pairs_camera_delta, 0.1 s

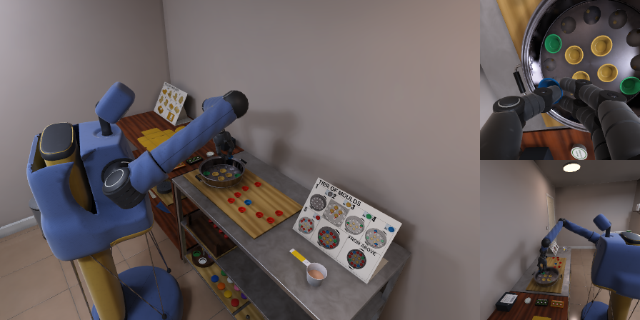R -82 -29 1855, 21 80 57, -93 34 -14, 0, tips 0 -9 176, 15 9 177, -15 9 178. Base. Camera 1093, 2 -85 -52

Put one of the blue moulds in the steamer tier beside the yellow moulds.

position x=-26 y=-10 z=+39 rotation rx=+0.6 ry=-3.1 rz=-1.7 grip=+1 thumb thumb_x=+0 thumb_y=+4 thumb_z=-2 index index_x=+0 index_y=-4 index_z=-1 middle middle_x=+0 middle_y=-4 middle_z=-1 | base forward=+0 left=+0 turn_left=+0.0
